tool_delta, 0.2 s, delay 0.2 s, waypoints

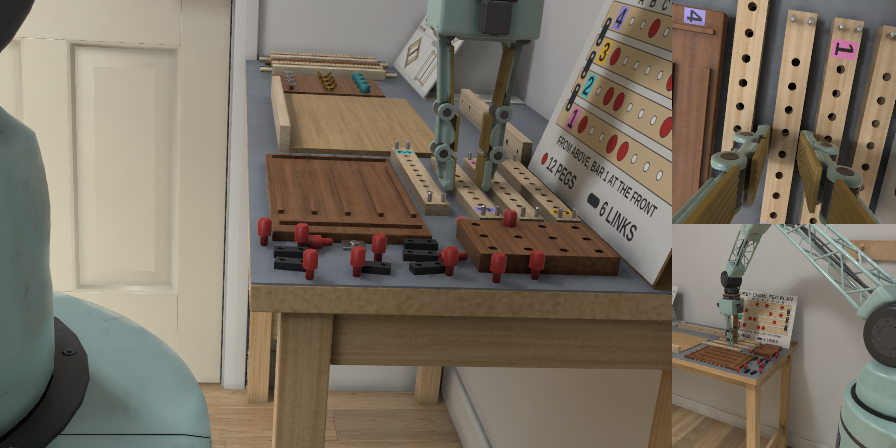R 178 293 1123, 0 100 -1, 99 0 11, 31. Camera 327, 2 32 95, 100 -6 0

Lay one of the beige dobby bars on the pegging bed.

R500500500500500499469
